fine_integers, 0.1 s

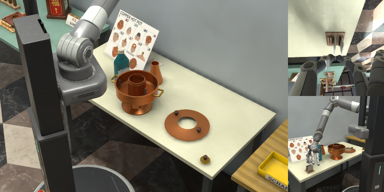R 186 560 106, -26 41 -87, -91 -40 9, 6, tips 0 -17 175, 30 121 161, 0 12 177, -30 123 158. Base. Camera -274 -1460 1546, 31 71 -64, 92 -40 0
18618,55990,10636,-23806,15894,6806,561,0,-1741,17544,3034,12064,16062,0,1150,17699,-3034,12305,15780,0,0,0

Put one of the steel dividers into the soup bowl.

18716,56011,10372,-23767,15914,6783,871,0,-1734,17527,3034,12577,15654,0,1455,17835,-3034,12481,15702,-14,0,0
